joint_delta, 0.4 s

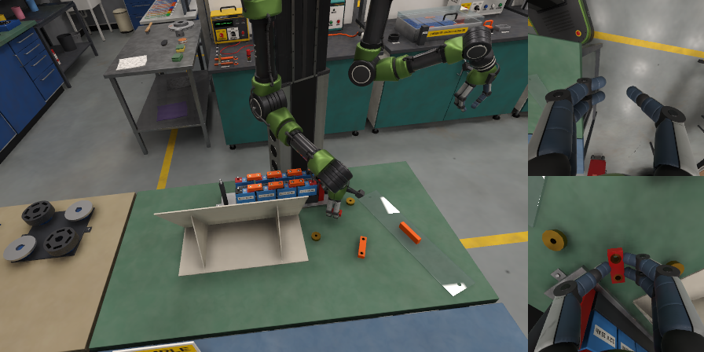R joints -6 -8 91 34 -103 59, 354 -131 49, 1 0 -100, 63 -78 1, 14, tips 0 -15 145, 12 16 147, -12 17 147. L joints 33 -12 130 -24 -86 -146, 338 441 266, 0 0 -100, 31 95 0, 29, tips 0 24 145, 12 -22 146, -12 -22 146. Torso joints 813. Base. Camera 862 -603 859, -67 28 -69, 45 89 -7

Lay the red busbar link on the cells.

R495491542417433301486t500516493i500488495m500487496 L500499501500500500500t500500500i500500500m500500500 B500500500
